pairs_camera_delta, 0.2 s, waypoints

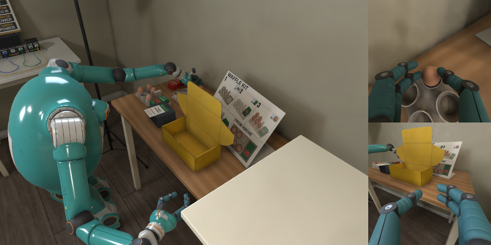R -17 270 953, 47 -45 76, 88 21 -42, 28, tips 0 -23 145, 12 22 147, -12 22 147. L 101 -219 1637, 77 39 51, 3 78 -63, 33, tips 0 24 146, 12 -31 147, -12 -22 147. Base. Camera 916, 0 -78 -62

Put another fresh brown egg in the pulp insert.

R: position x=+0 y=+0 z=+0 grip=+1 thumb thumb_x=+0 thumb_y=+0 thumb_z=+0 index index_x=+0 index_y=+0 index_z=+0 middle middle_x=+0 middle_y=+0 middle_z=+0 | L: position x=-11 y=-25 z=-20 rotation rx=+0.0 ry=+0.3 rz=+0.1 grip=-15 thumb thumb_x=+0 thumb_y=-8 thumb_z=-2 index index_x=+0 index_y=+0 index_z=+0 middle middle_x=+0 middle_y=+12 middle_z=-3 | base forward=+0 left=+0 turn_left=+0.0
